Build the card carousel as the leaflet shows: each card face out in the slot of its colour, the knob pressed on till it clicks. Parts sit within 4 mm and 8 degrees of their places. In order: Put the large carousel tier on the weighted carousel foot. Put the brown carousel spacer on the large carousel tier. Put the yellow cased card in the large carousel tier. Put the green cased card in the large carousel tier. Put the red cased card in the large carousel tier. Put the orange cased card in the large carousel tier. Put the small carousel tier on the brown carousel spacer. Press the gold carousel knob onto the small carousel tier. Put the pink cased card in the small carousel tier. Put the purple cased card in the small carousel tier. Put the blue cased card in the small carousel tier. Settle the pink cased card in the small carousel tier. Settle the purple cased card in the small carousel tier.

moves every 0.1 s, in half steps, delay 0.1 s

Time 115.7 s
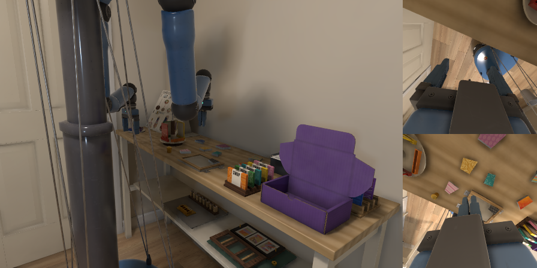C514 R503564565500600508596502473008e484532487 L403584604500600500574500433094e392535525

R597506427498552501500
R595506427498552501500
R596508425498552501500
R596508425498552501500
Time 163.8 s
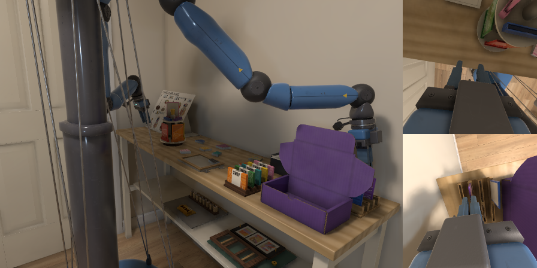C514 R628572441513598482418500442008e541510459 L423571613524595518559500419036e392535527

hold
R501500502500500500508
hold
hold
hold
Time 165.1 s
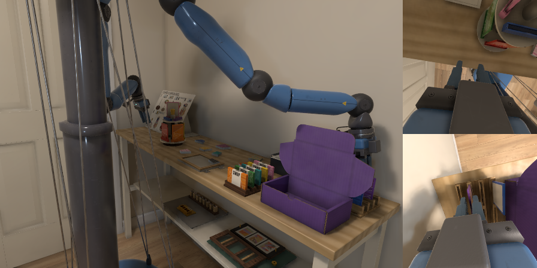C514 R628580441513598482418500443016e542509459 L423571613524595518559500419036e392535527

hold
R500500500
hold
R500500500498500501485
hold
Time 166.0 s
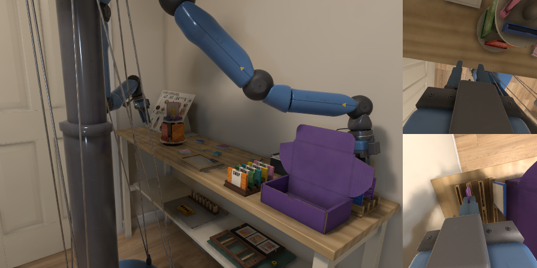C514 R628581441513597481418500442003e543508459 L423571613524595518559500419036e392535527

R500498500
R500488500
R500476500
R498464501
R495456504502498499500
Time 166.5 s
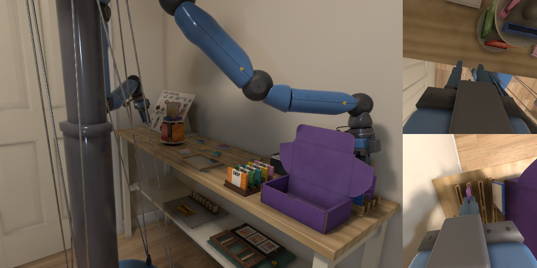C514 R628578441513597481418500443003e542509459 L423571613524595518559500419036e392535527

R481458523503492501500
R464464543503484501500
R448468567502476499500
R435468584504472498500
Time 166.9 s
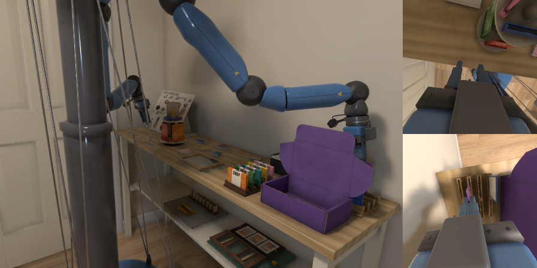C514 R624569446514598484422501437003e536514461 L423571613524595518559500419036e392535527

R429468590504468498500
R428472591504468500500
R428476591504468500500
R429478590504466498500
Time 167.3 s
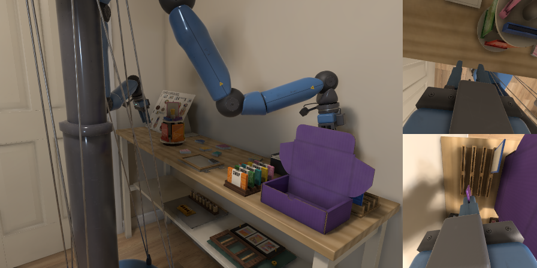C514 R609562465519598490439504421003e521524467 L423571613524595518559500419036e392535527

R428480591504466498500
R426482592502468499500
R426484592502468499500
R426486592504466498500
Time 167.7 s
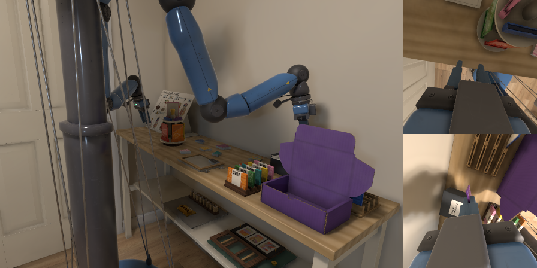C514 R593557485522597497460506408003e508530471 L423571613524595518559500419036e392535527

R423488591504466498500
R423488591502468499500
R423488591502468499500
R423490591502468499500
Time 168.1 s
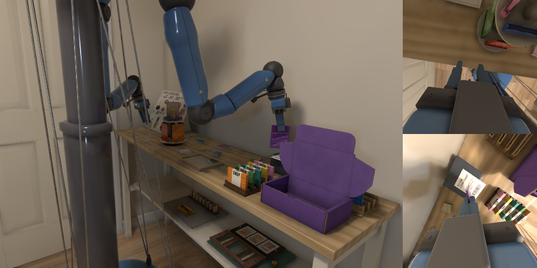C514 R577554505524597504484508402003e497532474 L423571613524595518559500419036e392535527

R423490591501468497500
R421490590501466497500
R421492590501466497500
R421492590501468497500
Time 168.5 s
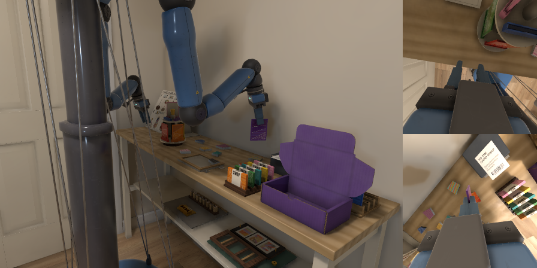C514 R559551525524597510509508401003e491533475 L423571613524595518559500419036e392535527

R420492588500468500500
R418492589500468500500
R418492589499470498500
R415492588499470498500
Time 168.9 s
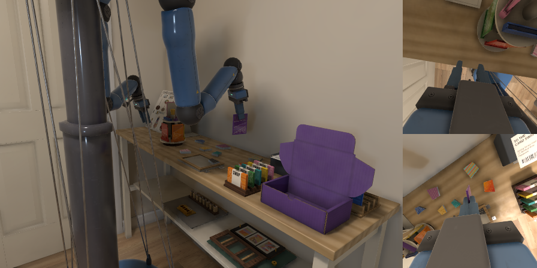C514 R542550544523596515533507406003e488533479 L423571613524595518559500419036e392535527

R416492585497468499500
R416492585498468501500
R415492586498470501500
R414490584497470499500
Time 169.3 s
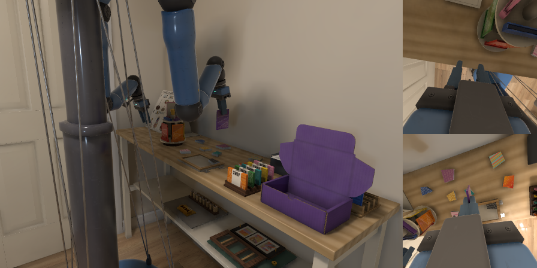C514 R523548563520596518554505416003e487532487 L423571613524595518559500419036e392535527

R413490582497472499500
R413490582498472501500
R410488581498472501500
R411488578497472499500
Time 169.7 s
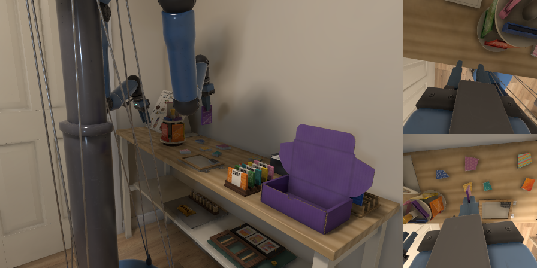C514 R504546581517597520571502430003e484528500 L423571613524595518559500419036e392535527

R411486578496472500500
R411484578496474502500
R412484574498476501500
R416486568498478501500
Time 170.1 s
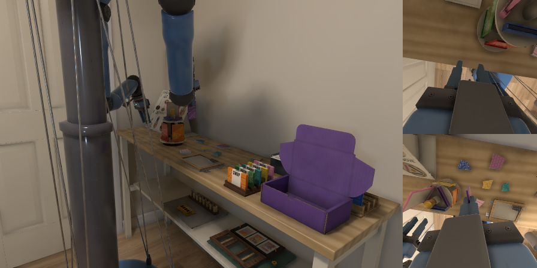C514 R485543598513597520584500446003e478520514 L423571613524595518559500419036e392535527

R430488555498482501500
R448492541499486503500
R471498523501492502500
R489502509
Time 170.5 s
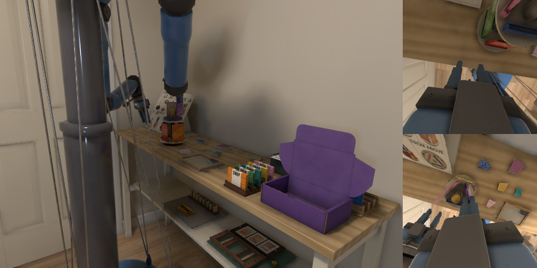C514 R469540611510598520591500458003e472512525 L423571613524595518559500419036e392535527

hold
hold
hold
hold
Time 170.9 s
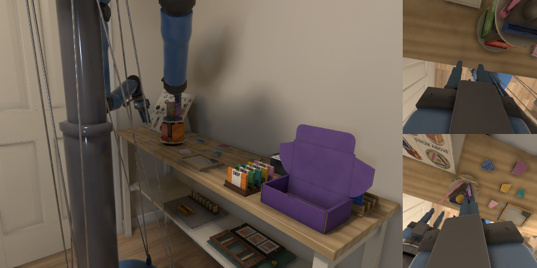C514 R467541612509597520591500459003e471511526 L423571613524595518559500419036e392535527

R500508500
R500516500497498499500
R499518498
R500516500500500500500
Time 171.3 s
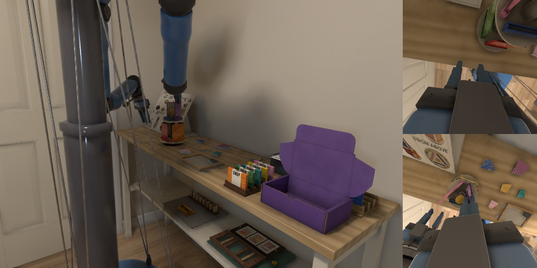C514 R467543612509598519591499460003e471511526 L423571613524595518559500419036e392535527

R500516500
R500516500
hold
hold
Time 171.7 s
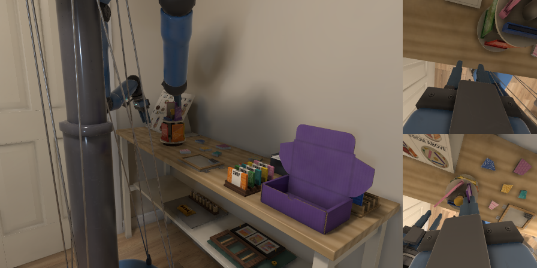C514 R467547612509598519591499460003e471512525 L423571613524595518559500419036e392535527

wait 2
R500500500500500500510
R499500498500500500506
hold
R500498500
hold
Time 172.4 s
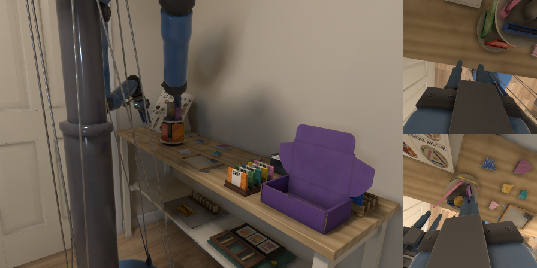C514 R467547612509598519591499460006e471512524 L423571613524595518559500419036e392535527

hold
hold
R500494500
R500488500
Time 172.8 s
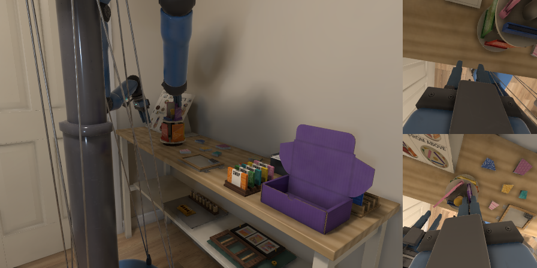C514 R467547612509598519591499460008e471512525 L423571613524595518559500419036e392535527

R500480500
R501474497
R501468497
R502466499
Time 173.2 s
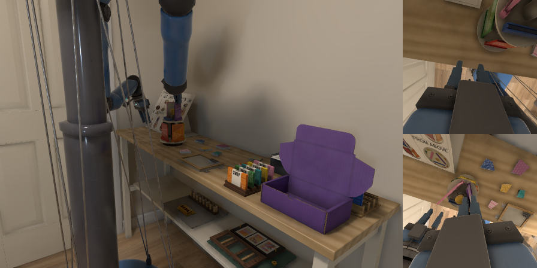C514 R468542612509598519591499460008e471511526 L423571613524595518559500419036e392535527

R510476492500498500500
R525488481500496500500
R549500462502492499500
R574506443502490499500
